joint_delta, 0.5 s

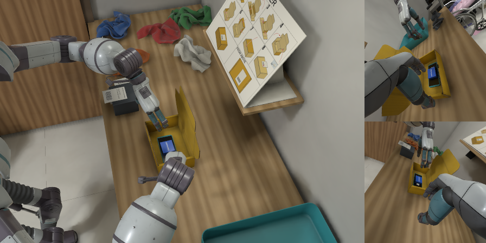R joints 68 55 -36 115 86 -76 -25, 633 -207 155, 0 0 -100, 35 94 0, 56, tips 22 20 153, 30 96 155, 6 97 154. L joints 68 46 -43 123 65 -73 -17, 626 104 127, 18 6 -98, -32 95 -1, 94, tips 21 -1 153, 30 -115 155, 5 -115 155. Torso joints 440. Base. Camera 501 -813 1239, 16 61 -78, 96 -26 0

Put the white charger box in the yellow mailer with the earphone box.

R500500500500499499500499t500500500i500500500m500500500 L413618574581410517701501t500500500i500500500m500500500 B500500500
